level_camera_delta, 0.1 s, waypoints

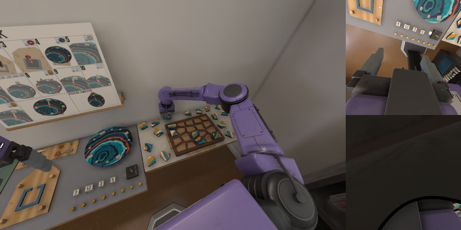R -42 585 540, -3 99 12, 98 0 21, 53. L -388 318 92, 0 100 0, 90 0 43, 94. Base. Camera 631, 0 73 69, 100 0 0

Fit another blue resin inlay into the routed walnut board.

R520482471498461498491 L500500499 B500500500
